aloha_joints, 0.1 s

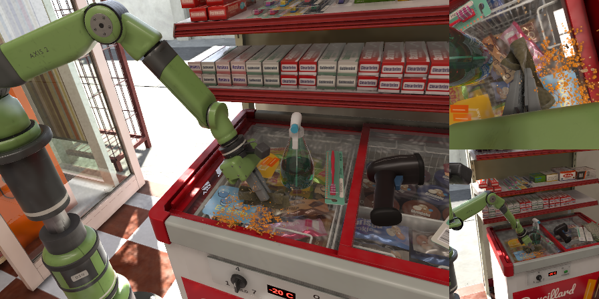R joints -13 70 77 120 -15 89, 588 86 4, 48 -10 -87, -21 -98 0, 5. Camera 707 -466 488, -30 80 -51, 95 28 -13
[-0.227, 1.219, 1.349, 2.099, -0.268, 1.553, 0.05]

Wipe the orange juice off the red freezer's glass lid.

[-0.184, 1.231, 1.321, 2.131, -0.266, 1.493, 0.06]
